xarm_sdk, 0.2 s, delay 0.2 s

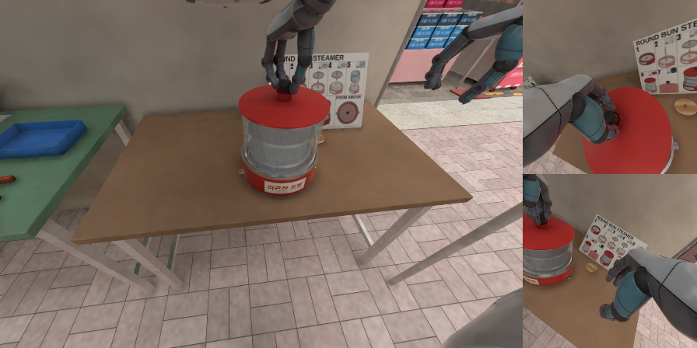R 495 -581 317, 1 17 -98, 100 -8 0, 54, tips 21 21 153, 34 95 155, 9 96 154. L 682 -268 306, -1 -1 -100, -95 -30 1, 32, tips 22 -32 153, 33 -84 154, 9 -84 154. Base. Camera 251 -30 492, 64 -25 -73, -37 -93 0
right.set_servo_cartesian([495.1, -581.1, 317.5, -179.8, -10.0, 85.5])
right.set_gripper_position(389)
right.move_thumb(21.0, 20.6, 153.2)
right.move_index(33.6, 95.3, 154.6)
right.move_middle(9.0, 95.6, 154.2)
left.set_servo_cartesian([682.0, -268.4, 305.9, 179.2, -0.5, -72.3])
left.set_gripper_position(228)
left.move_thumb(21.6, -31.8, 152.9)
left.move_index(33.4, -84.1, 154.1)
left.move_middle(9.0, -84.3, 153.9)
base.move(0.0, 0.0, 0.0)

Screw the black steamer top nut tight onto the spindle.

right.set_servo_cartesian([495.7, -580.9, 317.0, -179.8, -10.1, 85.5])
right.set_gripper_position(394)
right.move_thumb(21.0, 20.4, 153.2)
right.move_index(33.5, 96.1, 154.6)
right.move_middle(8.9, 96.2, 154.2)
left.set_servo_cartesian([683.6, -268.7, 306.2, 180.1, -0.1, -28.0])
left.set_gripper_position(231)
left.move_thumb(21.4, -31.6, 152.9)
left.move_index(33.4, -84.2, 154.1)
left.move_middle(9.0, -85.1, 153.8)
base.move(0.0, -0.1, 0.0)
